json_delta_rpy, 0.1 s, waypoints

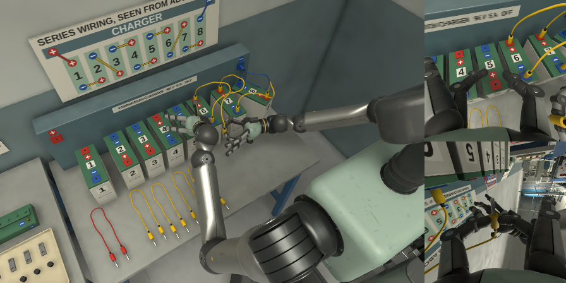R 583 28 961, 33 95 0, -95 33 -1, 9, tips 0 -15 128, 23 87 141, 0 11 130, -23 77 145. L 679 111 993, 79 -19 -58, -29 -95 -8, 25, tips 0 22 145, 23 -102 130, 0 -21 147, -23 -101 131. Base. Camera 7 451 1918, 48 -31 -82, -51 -86 2

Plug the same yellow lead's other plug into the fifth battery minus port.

{"right": {"position": {"x": 1.7, "y": -0.6, "z": -0.6}, "rotation": {"roll": -0.4, "pitch": 0.6, "yaw": -0.1}, "grip": 0.00, "thumb": {"thumb_x": 0.0, "thumb_y": 8.2, "thumb_z": -4.2}, "index": {"index_x": 0.0, "index_y": 2.1, "index_z": -1.4}, "middle": {"middle_x": 0.0, "middle_y": -14.2, "middle_z": -8.6}, "ring": {"ring_x": 0.0, "ring_y": -0.1, "ring_z": 0.1}}, "left": {"position": {"x": -28.0, "y": 3.6, "z": 6.4}, "rotation": {"roll": 1.4, "pitch": -3.2, "yaw": -1.3}, "thumb": {"thumb_x": 0.0, "thumb_y": 0.5, "thumb_z": 0.1}, "index": {"index_x": 0.0, "index_y": -1.1, "index_z": -1.4}, "middle": {"middle_x": 0.0, "middle_y": 0.7, "middle_z": -0.8}, "ring": {"ring_x": 0.0, "ring_y": -0.7, "ring_z": -1.1}}, "base": {"forward": 0.0, "left": -0.4, "turn_left": 0.0}}
